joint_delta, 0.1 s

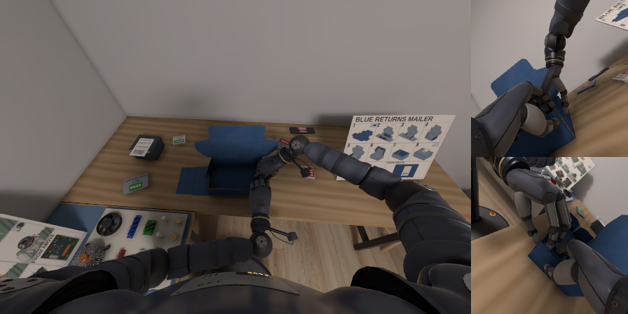R joints 50 42 -70 87 96 -64 -72, 474 -139 43, 2 1 -100, -22 98 0, 2, tips 18 51 120, 22 70 129, 3 66 126, -14 62 125, -27 60 110. L joints 14 4 -81 92 -72 -74 89, 419 -118 77, 76 -9 -64, -64 7 -77, 23, tips 16 -27 124, 22 -65 126, 4 -64 125, -13 -65 122, -28 -67 110. Torso joints 760. Base. Head -1 52. Camera 123 -1 664, 61 -1 -79, -1 -100 0

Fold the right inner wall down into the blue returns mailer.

R497499495502497497506498t498528480i500488498m501492497r502490497l499500500 L504503506495505503502485t500496499i499504499m500501500r500504500l500504500 B500500500
